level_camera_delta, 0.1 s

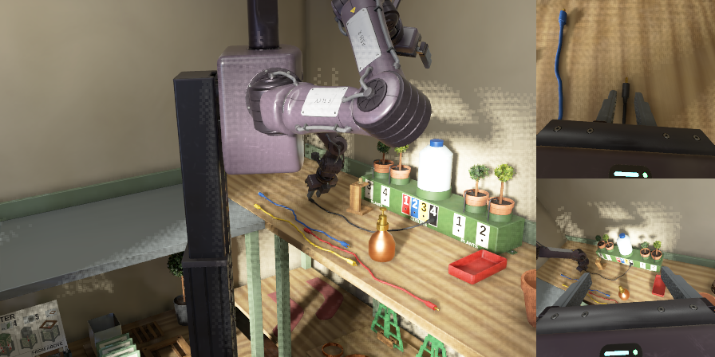R 298 136 1235, 42 50 76, 84 11 -54, 110. L 151 720 1943, -25 77 59, 92 0 39, 28. Base. Camera 758, -1 32 95, 100 4 0

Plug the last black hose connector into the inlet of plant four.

R500500500500500500500 L495514511500500500500 B500500500
